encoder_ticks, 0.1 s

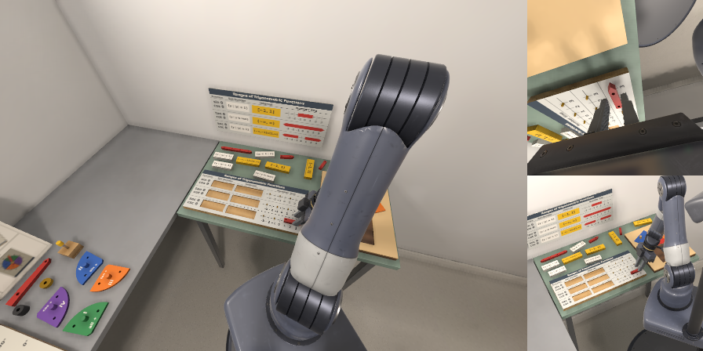R joints 52 32 125 44 36 -140, 290 -143 53, 27 31 -91, -76 65 0, 23. Torso joints 497. Base. Camera 11 119 719, 59 -28 -76, -42 -91 0
2634,2411,3470,2545,2460,456,23,497,0,0,2048

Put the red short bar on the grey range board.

2634,2342,3443,2500,2508,604,23,497,0,0,2048
